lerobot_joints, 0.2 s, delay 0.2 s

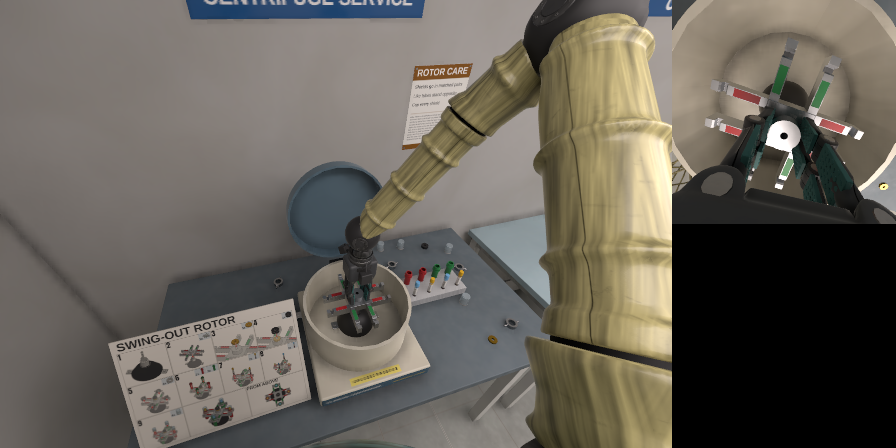R joints 133 25 15 124 -71 -30 -122, 598 -234 198, 0 1 -100, 3 -100 -1, 35. Torso joints 773. Base. Camera 133 -26 854, 75 -23 -62, -29 -96 0
{"j1.pos": 133.0, "j2.pos": 25.4, "j3.pos": 15.3, "j4.pos": 123.5, "j5.pos": -70.6, "j6.pos": -29.8, "j7.pos": -122.0, "grip.pos": 31, "t1.pos": 773.4, "forward.pos": 0.0, "left.pos": 0.0, "turn_left.pos": 0.0}

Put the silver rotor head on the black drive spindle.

{"j1.pos": 132.8, "j2.pos": 25.1, "j3.pos": 15.1, "j4.pos": 123.5, "j5.pos": -71.0, "j6.pos": -29.4, "j7.pos": -121.6, "grip.pos": 21, "t1.pos": 773.6, "forward.pos": 0.0, "left.pos": 0.0, "turn_left.pos": 0.0}
